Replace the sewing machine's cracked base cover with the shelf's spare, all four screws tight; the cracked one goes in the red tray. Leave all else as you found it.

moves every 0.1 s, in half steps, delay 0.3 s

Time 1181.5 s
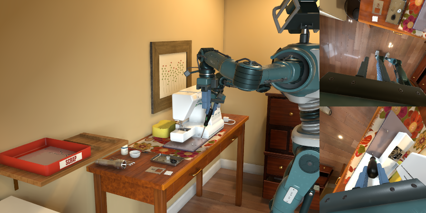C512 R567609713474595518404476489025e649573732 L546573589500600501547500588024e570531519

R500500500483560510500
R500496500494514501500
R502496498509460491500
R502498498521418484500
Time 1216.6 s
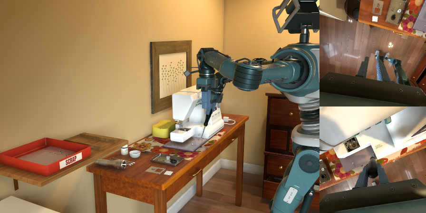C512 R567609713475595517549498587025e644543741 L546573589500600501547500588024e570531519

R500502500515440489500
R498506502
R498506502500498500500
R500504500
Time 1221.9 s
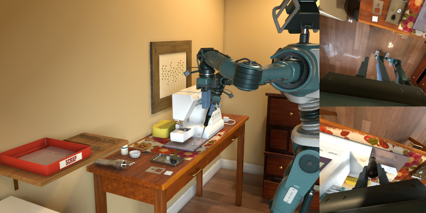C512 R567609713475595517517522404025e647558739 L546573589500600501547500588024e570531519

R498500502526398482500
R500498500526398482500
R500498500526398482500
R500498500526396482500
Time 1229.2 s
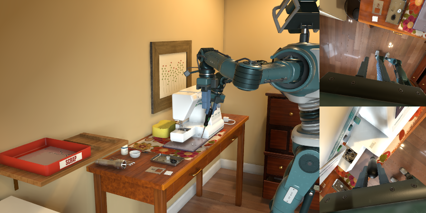C512 R567609714475595517583513554025e645547741 L546573589500600501547500588024e570531519

R500500498526398482500
R500500500526398482500
R500500498524404482500
R498502500517440488500
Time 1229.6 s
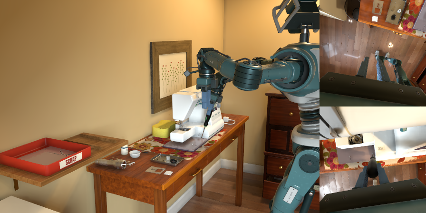C512 R567609713475595517530491595025e644543741 L546573589500600501547500588024e570531519

R498506502
R500504502500496500500
hold
R500504500
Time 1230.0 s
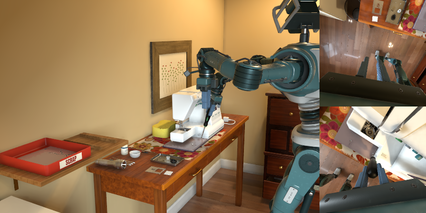C512 R566609713475595517475476594025e643540741 L546573589500600501547500588024e570531519

hold
R500504500498508500500
R500504500489544507500
R502504500479582514500
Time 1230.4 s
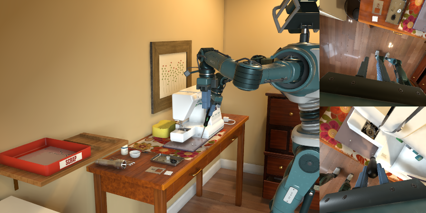C512 R566609713475595517474476594025e643540741 L546573589500600501547500588024e570531519

R502504502474600518500
R502504502472604519500
R500504502472604519500e504516500
R500504502472604519500
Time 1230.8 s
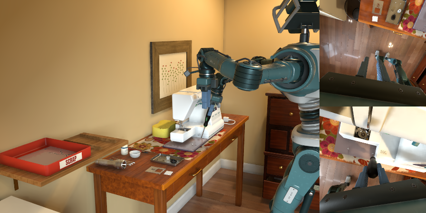C512 R567609713474595518525489596025e644543741 L546573589500600501547500588024e570531519

R502504502472606519500
R502504500472606519500
R502504500472604519500
R502504500472604519500
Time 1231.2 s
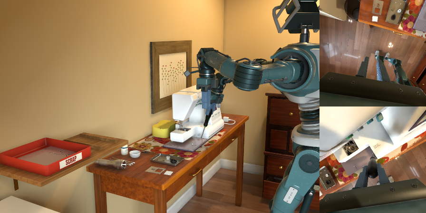C512 R567609714474595518585513551025e645547741 L546573589500600501547500588024e570531519

R502504500472604519500
R502504500472604519500
R500504500472604519500
R500504498472604519500
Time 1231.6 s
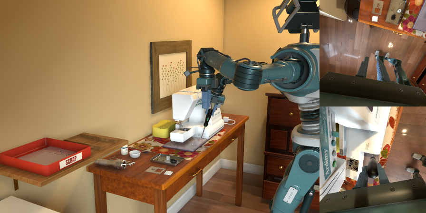C512 R567609714474595518592530473025e646552740 L546573589500600501547500588024e570531519

R500504498472602519500
R500504498472602519500
R500504498472604519500
R500504498472604519500
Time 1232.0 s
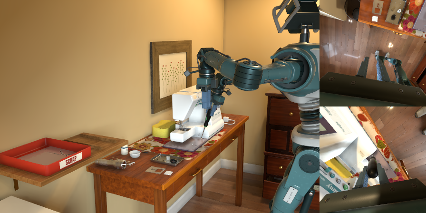C512 R567609713474595518540527413025e647558739 L546573589500600501547500588024e570531519

R500504498472602519500
R500504498472602519500
R498504498472604519500
R498504498472604519500
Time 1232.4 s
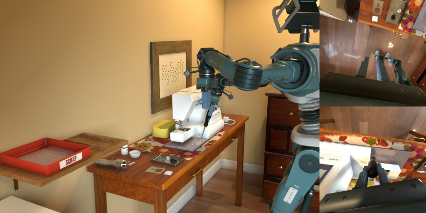C512 R567610713474595518464508407025e648564737 L546573589500600501547500588024e570531519

R498504500471602517500
R498504500472602519500
R498504500472604519500
R498504500472604519500
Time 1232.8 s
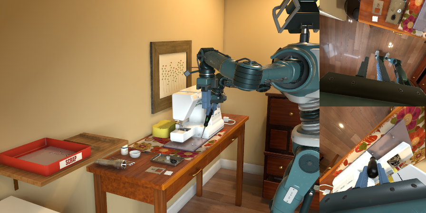C512 R567609713474595518410483460025e648571733 L546573589500600501547500588024e570531519

R498504500471602517500
R500504500473596516500
R500500500483560510500
R500496500494514501500
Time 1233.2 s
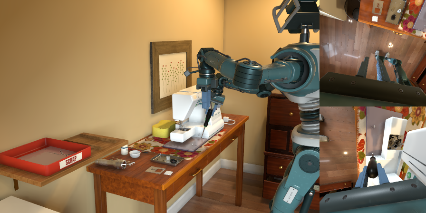C512 R567609713474595518413469538025e649579727 L546573589500600501547500588024e570531519

R500496500509460491500
R502498498521418484500
R502500500524400482500
R502500500524398482500
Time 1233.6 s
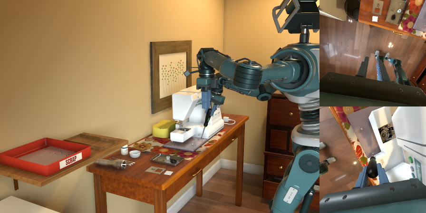C512 R567609713475595517419469550025e648580726 L546573589500600501547500588024e570531519

R502500500526398482500
R502500500526396482500
R502498500526396482500
R502498500524398482500
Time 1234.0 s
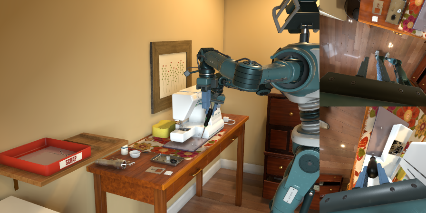C512 R567609713475595517405480475025e648572732 L546573589500600501547500588024e570531519

R500498502524398482500
R500500502526396482500
R500500502527396484500
R500500502527398484500
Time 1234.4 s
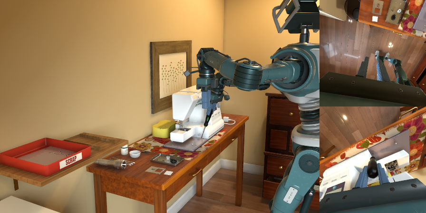C512 R567609713475595517442499419025e648567735 L546573589500600501547500588024e570531519

R500498502526398482500
R498498502526398482500
R498498502526396482500
R500498502526396482500
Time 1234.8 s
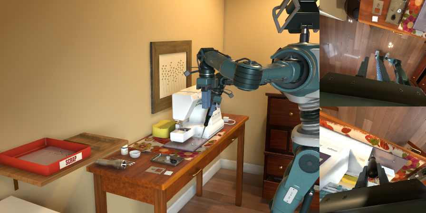C512 R567609713475595517526524406025e648559739 L546573589500600501547500588024e570531519

R500498500526398482500
R498500500526398482500
R498500500526396482500
R498498500527396484500
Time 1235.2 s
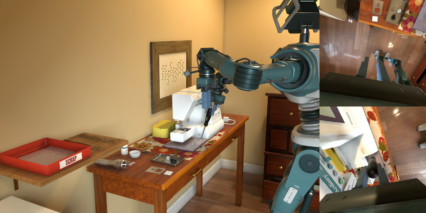C512 R567609714475595517586530458025e647553740 L546573589500600501547500588024e570531519

R498498500526398482500
R498500500526398482500
R498500498526396482500
R500500498526396482500
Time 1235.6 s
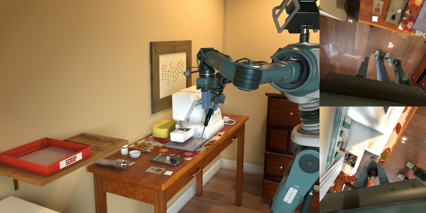C512 R567609714474595517594521527025e646549741 L546573589500600501547500588024e570531519

R500498498526398482500
R500500498528398481500
R500500498528396481500
R500500498524404482500
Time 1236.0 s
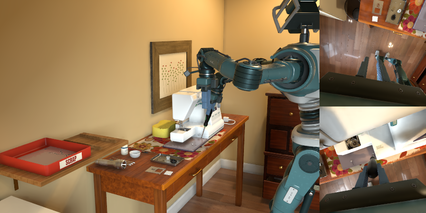C512 R567609714475595517540495592025e644543741 L546573589500600501547500588024e570531519

R500502500515440489500
R498506502
hold
hold
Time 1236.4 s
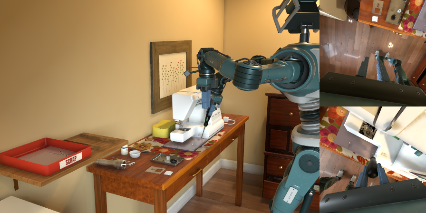C512 R567609713475595517476477594025e643540741 L546573589500600501547500588024e570531519

R500504500
R500504500500500500500
R500504500498508502500
R500504502489544507500
R502504502477582514500
R502504502474600518500
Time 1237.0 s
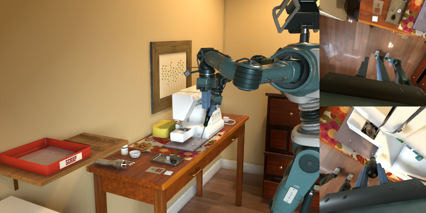C512 R566609713475595517475476594025e643540741 L546573589500600501547500588024e570531519

R502504502474604518500e506514501
R500504502472604519500
R500504502472604519500
R502504500472604519500
